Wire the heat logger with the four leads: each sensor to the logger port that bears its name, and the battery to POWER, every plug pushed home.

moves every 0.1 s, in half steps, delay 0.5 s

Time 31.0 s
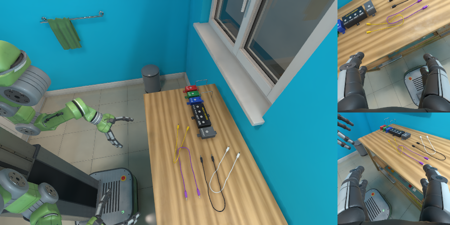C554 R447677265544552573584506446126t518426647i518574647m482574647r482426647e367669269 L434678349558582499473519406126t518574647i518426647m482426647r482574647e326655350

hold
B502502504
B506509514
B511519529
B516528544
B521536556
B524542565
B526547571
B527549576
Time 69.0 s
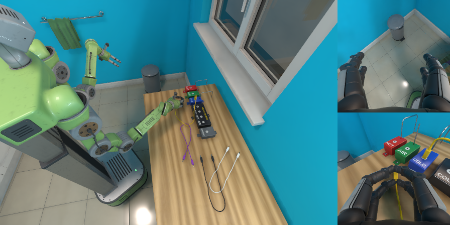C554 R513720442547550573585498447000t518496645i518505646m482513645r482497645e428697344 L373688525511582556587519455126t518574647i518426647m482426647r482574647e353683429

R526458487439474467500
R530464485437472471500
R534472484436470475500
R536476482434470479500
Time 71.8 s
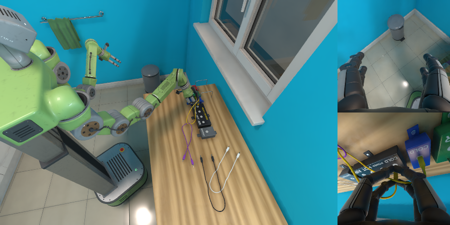C554 R540711427551585484528501596000t518496645i518505646m482513645r482497645e456667379 L373688526511582556587519455126t518574647i518426647m482426647r482574647e353683430

R498514496
R500522496
R500524496
R498526496
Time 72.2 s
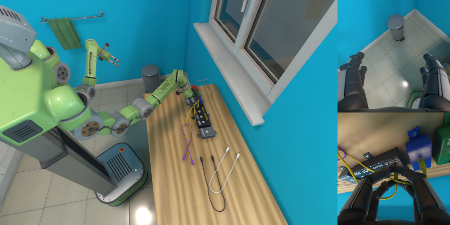C554 R539713427551585484528501596000t518496645i518505646m482513645r482497645e456667379 L373688525511582556587519455126t518574647i518426647m482426647r482574647e353683430

R498524496
R498518498
R498506498
R498496498
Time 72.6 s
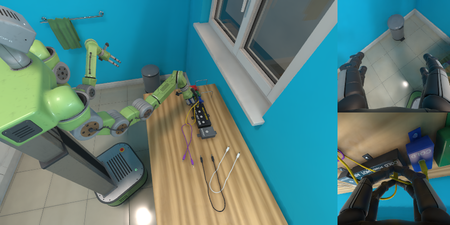C554 R540714427552584485528501596000t518496645i518505646m482513645r482497645e456668378 L373688525511582556587519455126t518574647i518426647m482426647r482574647e353683430

R500494498
hold
hold
Rt500528480i500460468m500459472r500539468 L518498480498506500500t500497500i500503500m500503500r500497500
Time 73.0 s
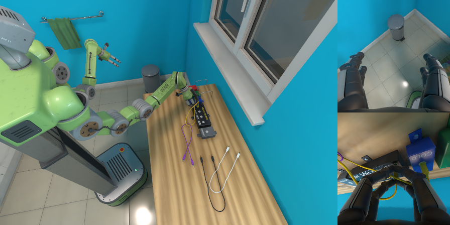C554 R539716427552584485528500596000t518496645i518505646m482513645r482497645e456668378 L373688525512582556587519455126t518574647i518426647m482426647r482574647e354683430

R496494500t500521487i500468478m500466481r500530478 L544498463494512501500t500492500i500509500m500509500r500491500
R479480504t500502497i500491494m500486494r500507494 L573498442488522503500t500488500i500512500m500512500r500488500
R461462510502500498500t500484501i500514500m500507500r500484500 L595496426484532502500t500490500i500511500m500511500r500489500
R448436514515504496500t500483501i500517501m500511501r500480501 L601498419480540500500t500492500i500511500m500511500r500489500
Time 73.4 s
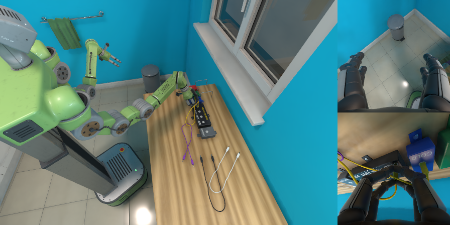C554 R540716427551585484528501596000t518496645i518505646m482513645r482497646e456668378 L373688526511582556587519455126t518574647i518426647m482426647r482574647e354683430

R446426514529508495500m500513502r500482503 L601498419478546498500t500494500i500511500m500511500r500489500
R457424511547512493500m500507501 L602498417476552495500t500495500i500511500m500511500r500489500
R467436504561514495500 L604498417479556492500t500494500i500511500m500511500r500489500
R475446491566518501500 L604496417479558488500t500493500i500511500m500511500r500489500e519480506
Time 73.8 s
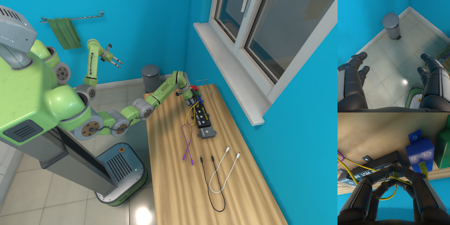C554 R538715427551585484528501596000t518495645i518505646m482512646r482497645e456668378 L382688519515584552583518447114t518566647i518435647m482435647r482565647e355682427

R476452479568518505500 L602496417482560484500t500492500i500511500m500511500r500489500e521488510
R478462465567520511500 L600496416484562478500t500491500i500512500m500512500r500488500e519494510
R479474455566518519500 L600498414485562474500t500491500i500512500m500512500r500488500e521500510
R481480450564518525500 L600494414487560470500t500491500i500512500m500512500r500488500e521508510
